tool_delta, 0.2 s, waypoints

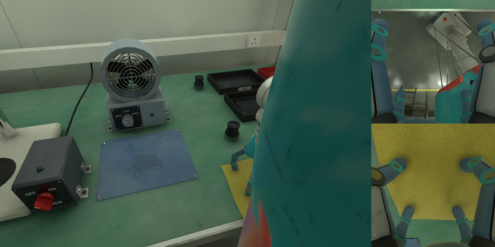R 170 396 302, -1 100 -1, -54 -1 -84, 88, tips 0 -51 124, 51 0 123, 0 51 123, -51 0 123. L -223 -123 81, 0 100 0, 50 0 87, 126, tips 0 73 123, 73 0 123, 0 -73 123, -73 0 123. Camera 408, 0 62 79, 100 0 0

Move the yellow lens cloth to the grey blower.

R494533504499500498499t500501499i499500501m500500500r499500500 L501501500
